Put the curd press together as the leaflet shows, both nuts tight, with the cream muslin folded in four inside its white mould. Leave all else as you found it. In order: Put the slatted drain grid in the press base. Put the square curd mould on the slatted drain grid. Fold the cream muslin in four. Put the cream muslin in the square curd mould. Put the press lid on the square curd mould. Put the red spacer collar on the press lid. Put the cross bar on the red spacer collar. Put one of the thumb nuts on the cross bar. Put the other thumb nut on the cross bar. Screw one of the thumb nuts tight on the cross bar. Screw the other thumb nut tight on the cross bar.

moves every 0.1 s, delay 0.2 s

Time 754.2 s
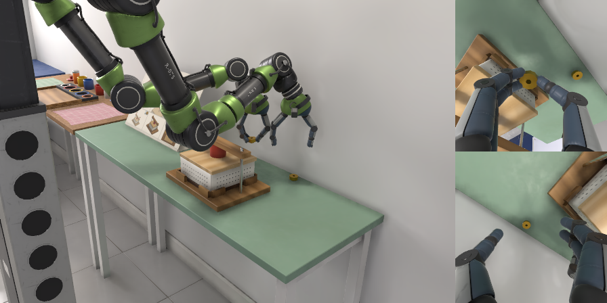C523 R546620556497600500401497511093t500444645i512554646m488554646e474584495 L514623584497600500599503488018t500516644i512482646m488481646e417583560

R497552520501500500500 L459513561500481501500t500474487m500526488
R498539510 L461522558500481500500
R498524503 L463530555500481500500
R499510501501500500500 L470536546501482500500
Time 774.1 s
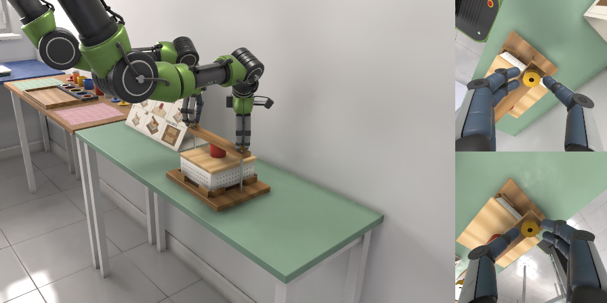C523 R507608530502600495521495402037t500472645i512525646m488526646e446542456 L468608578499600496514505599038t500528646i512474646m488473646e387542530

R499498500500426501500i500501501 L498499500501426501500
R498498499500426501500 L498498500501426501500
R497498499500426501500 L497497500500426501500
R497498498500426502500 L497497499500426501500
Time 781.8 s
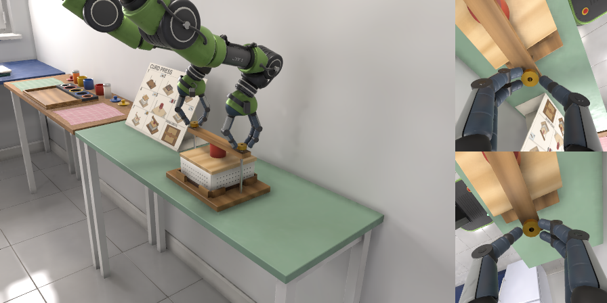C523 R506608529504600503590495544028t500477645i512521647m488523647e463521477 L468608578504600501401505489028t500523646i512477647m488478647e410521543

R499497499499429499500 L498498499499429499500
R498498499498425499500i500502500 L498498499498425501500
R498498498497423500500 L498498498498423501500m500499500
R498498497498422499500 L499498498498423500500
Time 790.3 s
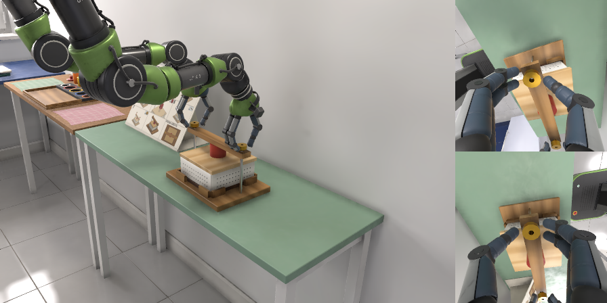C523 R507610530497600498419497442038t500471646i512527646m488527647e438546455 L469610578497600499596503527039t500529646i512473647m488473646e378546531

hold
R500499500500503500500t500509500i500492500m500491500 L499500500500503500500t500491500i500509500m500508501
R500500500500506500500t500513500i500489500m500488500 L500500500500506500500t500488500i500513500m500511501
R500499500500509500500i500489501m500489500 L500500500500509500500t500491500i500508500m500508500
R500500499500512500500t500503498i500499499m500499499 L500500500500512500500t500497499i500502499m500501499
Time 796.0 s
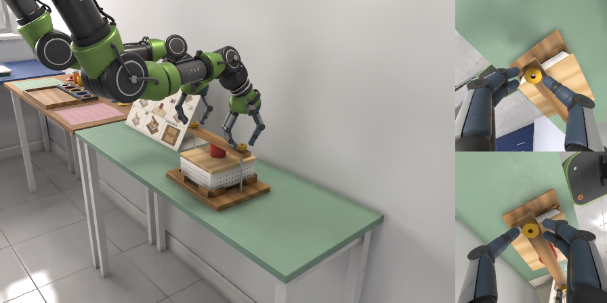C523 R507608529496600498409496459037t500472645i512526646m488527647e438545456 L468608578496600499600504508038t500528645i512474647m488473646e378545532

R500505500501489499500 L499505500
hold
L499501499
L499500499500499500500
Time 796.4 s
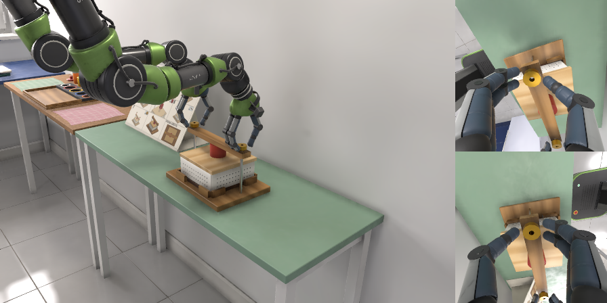C523 R507610530498600498418497443037t500472645i512526646m488527647e438546455 L469610578497600499596503526038t500528645i512474647m488473646e378546531

hold
hold
hold
R499500500500503501500t500506500i500494500m500493500 L500499500500503500500t500494500i500507500m500506500
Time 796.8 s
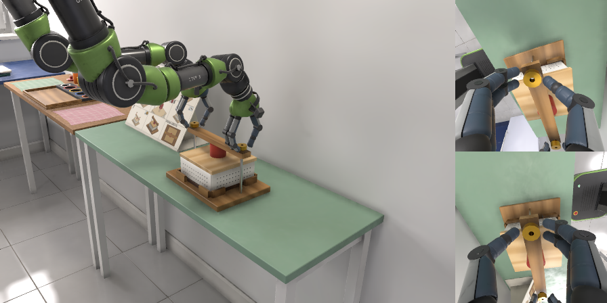C523 R507610530498600499418497443037t500472645i512526646m488527647e438546454 L468610578497600499596503527038t500528645i512474647m488473646e378546531

R499500500500506501500t500511500i500489500m500488500 L500500500500506500500t500489500i500512500m500512500
R499500501500509500500t500511500i500489500 L500500500500509500500t500489500
R499500501499512500500t500502499i500499500m500498499 L500500499500513500500t500498499i500501499m500502499
R499500500499520500500t500504498i500500499m500497498 L499500499500520500500t500496498i500502498m500500499
R499500500499529501500t500507496i500497498m500494497 L499500499500530501500t500493496i500505497m500502498
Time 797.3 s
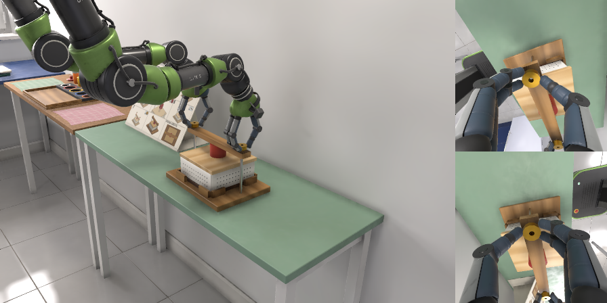C523 R507610530497600499415497448022t500479646i512518647m488519647e438546455 L469610578497600499598503521022t500521646i512481647m488482647e378545532

R499499500500545501500t500504498i500499499m500497498 L499499500500545501500t500493497
R499499499500558500500t500504499i500498500m500496499 L499499499500558500500t500492498i500507499m500505499
R499498499500568499500t500505499i500498500m500495499 L498499498500568500500i500506499
R499498499499573499500t500506499i500497500m500494499 L498499498499573499500
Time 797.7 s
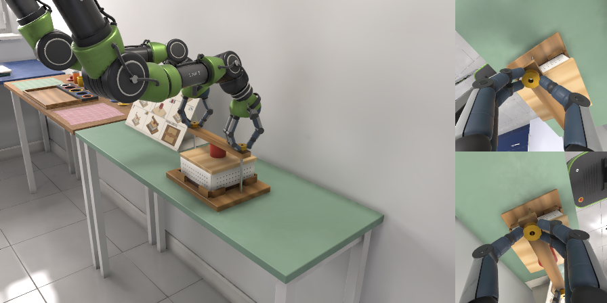C523 R507611530495600499402495480022t500480644i512518645m488520646e440543460 L469611578495600501599505486021t500520644i512482645m488483645e381544535

R499498499499574499500t500507498i500496499m500493498 L498499498499574500500t500492498
R499498499498575499500t500508498m500492498 L498499498498574500500
R499498499498575500500 L498499499499574500500
R499498499499575500500i500495499 L498499499499574500500
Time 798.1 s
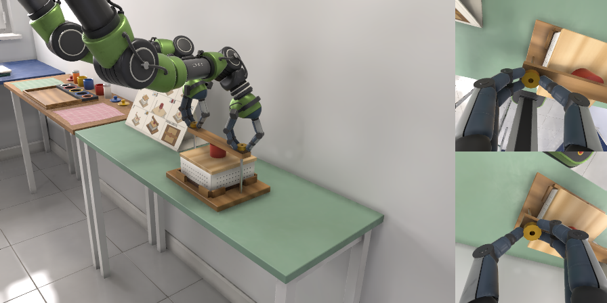C523 R507611530496600503416495555021t500480645i512518646m488519646e445536470 L469611578497600504560505420020t500520645i512482646m488483646e390536543

R499498499500574500500 L498499498500574500500
R499498498501574499500 L497499498501574500500
R499498498503574499500 L497499499502574499500
R499498498504575500500 L497499499503574499500
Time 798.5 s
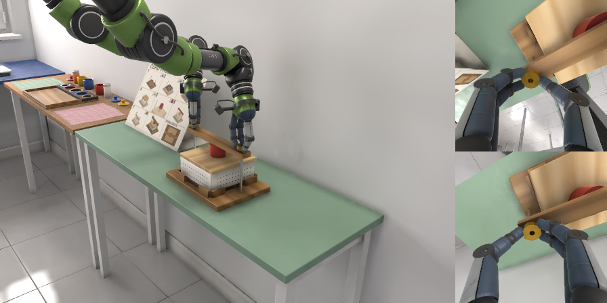C523 R506611530500600505482495598021t500480645i512517646m488519646e455524480 L469611578502600505484505402020t500520645i512482646m488483646e403525548

R499498498503575501500 L497498499503574500500
R499498499502575503500 L497498499503574501500
R499498499500575504500 L498498500501575503500
R499498500499575505500 L498499500500575505500
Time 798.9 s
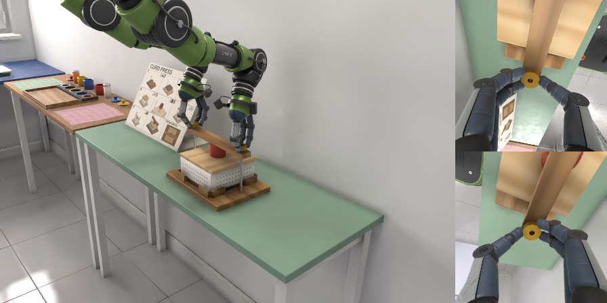C523 R506611530506600506559492581021t500480645i512517646m488519646e462520480 L468611578508600505417509444020t500519645i512481646m488483646e408521546

R500498499499575504500 L499499500500574505500t500494498i500507498m500506498
R500498499500575503500 L499499500501574504500
R499498499500575502500 L499499500501574503500
R499498499501572502500 L498498500502572501500
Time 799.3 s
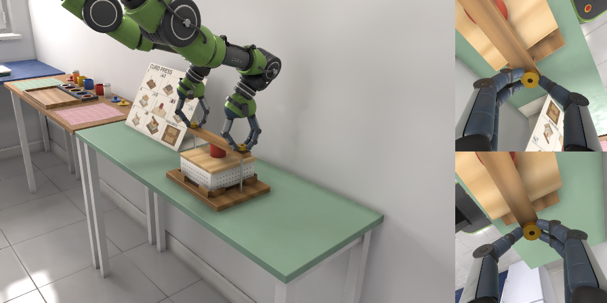C523 R506611530505600500599495513021t500480645i512516646m488518646e463524474 L468611578505600499403506522020t500519645i512481646m488483646e408524540

R499498499501560501500 L498498500502559501500
R499498499502545501500 L498498500502545500500
R498498499502534500500 L498498499501533500500
R499498499501528500500 L498499499500527500500
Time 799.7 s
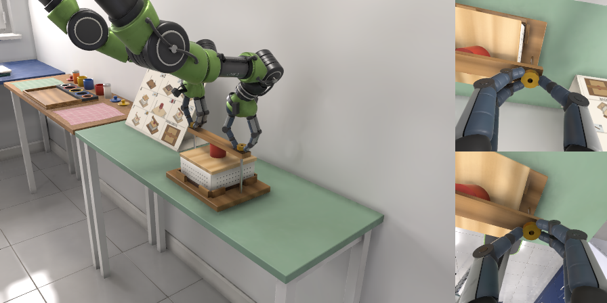C523 R507611530503600496582496443021t500480645i512516646m488518646e456534465 L469611579502600497443504582020t500519645i512482646m488483646e398535534

R498498499501526500500 L498499499500525499500
R499498499501527500500 L498499499500527499500
R499499499500540499500 L499499499500540499500
R499498499500555499500 L499499499500554499500
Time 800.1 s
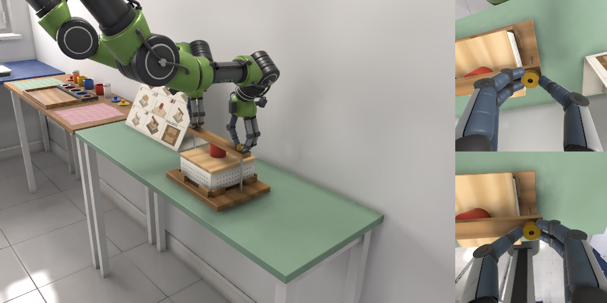C523 R507611531501600496560496420021t500480645i512516646m488518646e452538461 L469611579500600497471503596020t500519645i512482646m488483646e393538531

R499498499500567499500 L499499499500566499500
R499498499501570499500 L499498499500570499500
R499498499501563499500 L499498499500562499500
R499498500502550498500 L499498500501550498500
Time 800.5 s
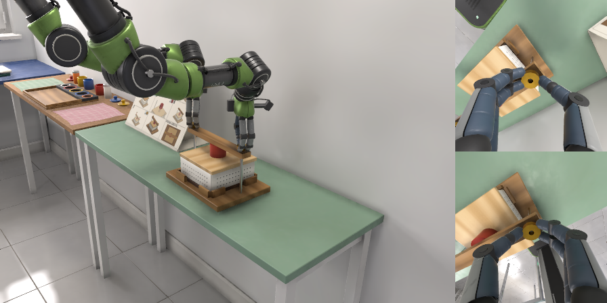C523 R507611530499600495506495400021t500479645i512516646m488518646e445543456 L469611578498600496528504596020t500520645i512483646m488483646e384544529

R499498500501532498500 L499498500501532498500
R499498500501517498500 L499498500500517498500
hold
hold
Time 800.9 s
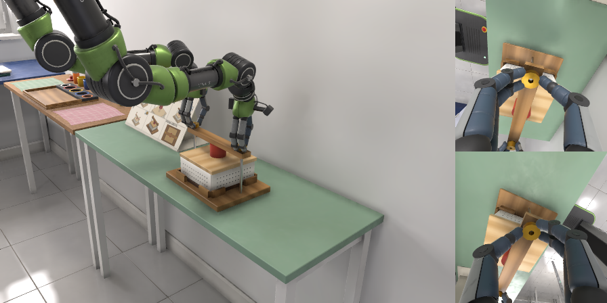C523 R507611530498600497455496411021t500479645i512516646m488518646e440545454 L469611578497600499572503569020t500520645i512483646m488483646e380546529

Ri500497498m500495498
Rt500506499i500498499m500496499
R499498500500499500500t500503499i500499499m500498499 L499498500500499499500t500496499i500502499m500503499
R499497500500497500500t500499500i500499500m500499500 L499498500500497499500t500501500i500501500m500501500
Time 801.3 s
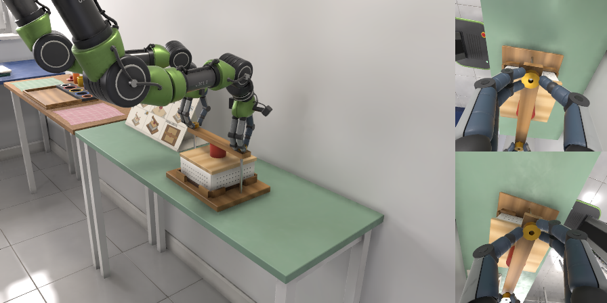C523 R507611530498600497452496412021t500480645i512517646m488519647e440546454 L469611578497600498575503566020t500520645i512483646m488483646e380546529

R499496500500493500500t500498500i500501500m500501500 L499496500499493499500t500502500i500499500m500499500
R499493500500489500500t500497500i500502500m500502500 L499493500499488499500t500503500i500497500m500497500
R498492500500481500500t500496500i500504500m500504500 L499491500499481499500t500503500i500496500m500496500
R498492500500474500500t500494500i500508500m500507500 L499492499500473500500t500506500i500492500m500493500
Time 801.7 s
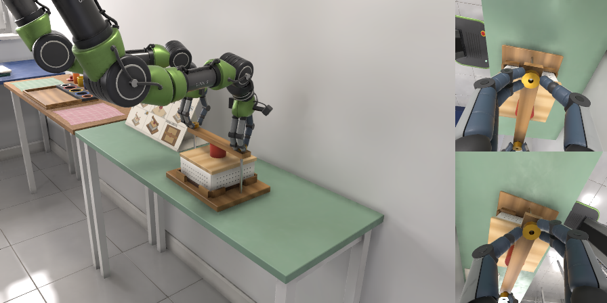C523 R507610530498600497457496410025t500477645i512519646m488520647e440545454 L469610579497600498571503570024t500522645i512481646m488481646e380546529

R499494499500461500500t500496500 L499494499500461500500t500504500m500493500
R499497499500448500500 L499497499500447500500m500495500
R499498499500436501500 L499498499500436500500t500501500
R499499500501430501500 L499499500500430500500
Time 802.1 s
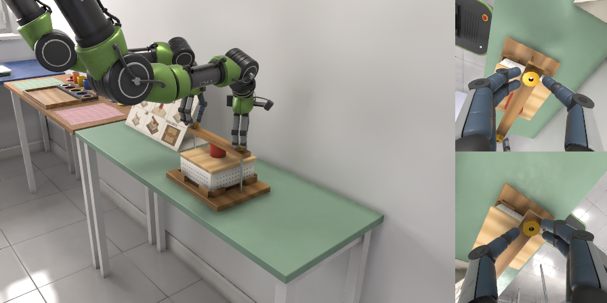C523 R506608530500600496493496400037t500472646i512526646m488526647e443544455 L468608579499600497540504591036t500527645i512474646m488474646e383544529

R499498500501427501500 L499498501501427500500
R498498500501426501500 L499498500501426500500
R498498500501426501500 L498498500501426501500
R497498499500426501500 L498498499500426501500
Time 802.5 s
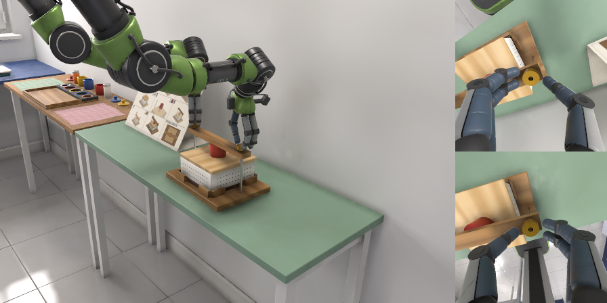C523 R507608530503600497565495424037t500472646i512526646m488527647e453538461 L468608578502600496464504593037t500528645i512473646m488473646e394538532

R497498499500426501500 L497498499500426501500
R497498498500426501500 L497498499500426501500
R497498498500426501500 L497498499500426500500
R497497498500426499500 L497497499500426499500
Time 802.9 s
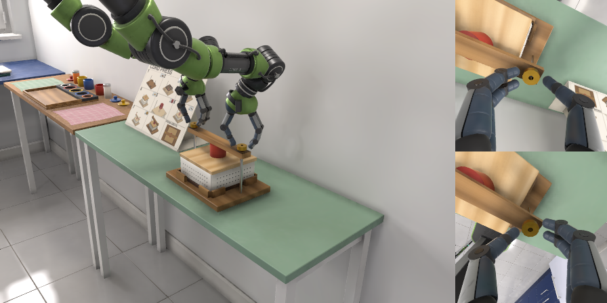C523 R507608530504600500600496495037t500472646i512526646m488527647e462526472 L469608578504600499408504539037t500528645i512473646m488473646e406526539

R497497497500426498500 L496497498499426498500
R497497497500426499500 L496497497499426499500
R498497497498426499500 L497497497498426499500
R498498497497426500500 L497498497498426500500
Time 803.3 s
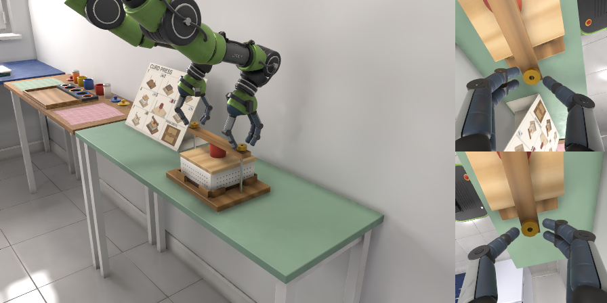C523 R507608530504600505572494569037t500472646i512526646m488527647e463519480 L469608578505600503409506460037t500528645i512473646m488473646e410519546

R499498498497426500500 L498498498498426500500
R499499498498426500500 L499498498498426500500
R499498498499425499500 L499498498498426499500
R499499497500425499500 L500499498499426499500
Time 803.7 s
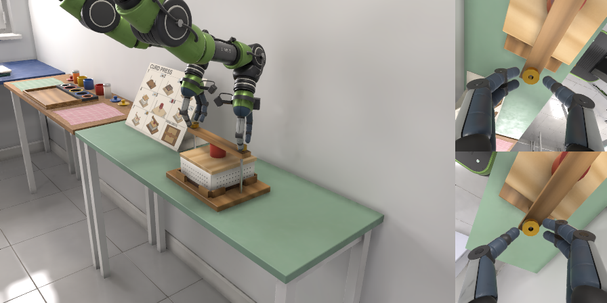C523 R507608530499600504500496600037t500472646i512526646m488527647e456523481 L468608578501600505466505406037t500528645i512473646m488473646e403525548

R499498498500426499500 L499499498499426499500
R500498498500426499500 L500499498499426499500
R500499499500426498500 L500499499500426498500
R500499499501426498500 L501499499500426498500
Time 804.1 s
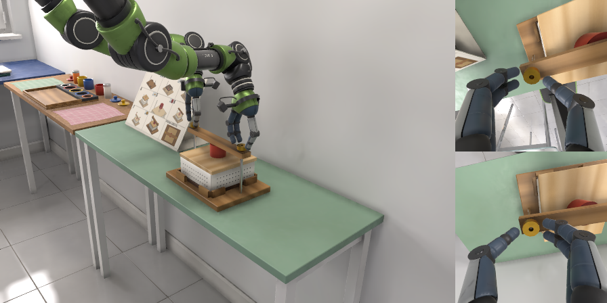C523 R507608530495600503428495569037t500472646i512526646m488527647e446535471 L468608578497600504544505411037t500528645i512473646m488473646e391535544

R500499499501426499500 L500499500501426498500
R500499500501426499500 L500498499501426498500
R501500500501433499500 L501500499501434498500
R501503500502447498500 L501502499501447498500
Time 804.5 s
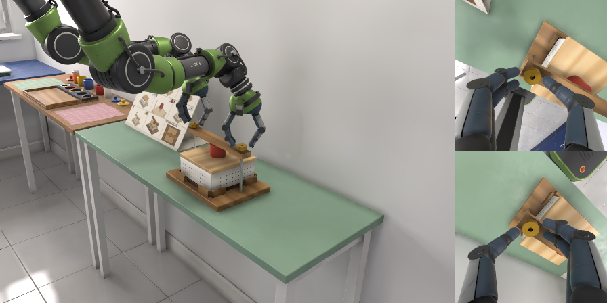C523 R506608530495600498401494485037t500472646i512526646m488527647e440543461 L468608578495600500598505481037t500528645i512473646m488473646e382543536

R501505500502463499500 L501505500501463498500
R500507500502476499500 L501506500501476499500
R500505500501486500500 L500505500501486499500
R499503500501493500500
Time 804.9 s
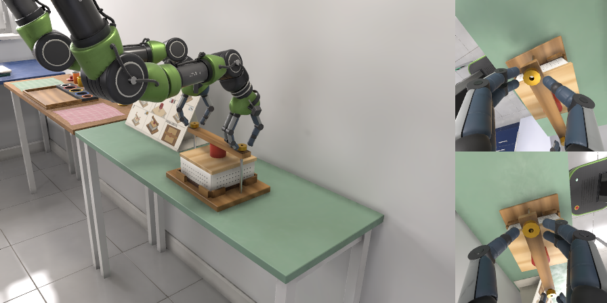C523 R507609530497600497415496447037t500472646i512526646m488527647e439545456 L469609578496600499598504520037t500528645i512473646m488473646e379545532

hold
L499500499500499500500
hold
hold
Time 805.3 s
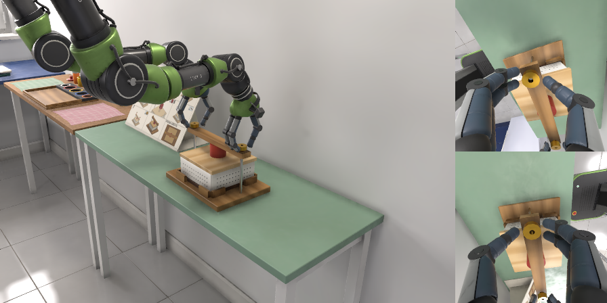C523 R507610530497600498419496442037t500472646i512526646m488527647e439545455 L469610578497600499596503526037t500528645i512473646m488473646e378546531

R500500499500503500500t500504500i500497500m500495500 L499499500500503500500t500497500i500504500m500503500
R500500499500506500500t500512500i500489500m500487500 L499499500500506500500t500489500i500512500m500511500
R500499499500509500500i500489500 L499499499500509500500m500511500
R499499499500512499500t500503499i500498500m500497499 L499499499500512500500t500499500i500501500m500501500
